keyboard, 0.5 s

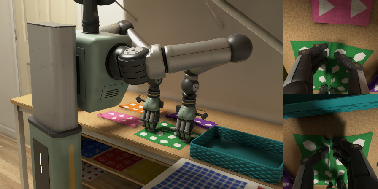R 215 576 1326, 0 100 0, -61 0 -79, 7, tips 0 -13 144, 23 13 146, 0 12 146, -23 12 146. L 67 575 1436, 0 100 0, 62 0 79, 17, tips 0 18 145, 23 -16 147, 0 -17 147, -23 -17 147. Base. Camera 1373, 1 28 96, 100 -3 0

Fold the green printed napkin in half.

R> f1 z54 thumb 0 -27 0 index 0 26 1 middle 0 26 0 ring 0 27 0 L> a1 f2 z37 thumb 0 16 0 index 0 -23 -1 middle 0 -19 0 ring 0 -23 -2
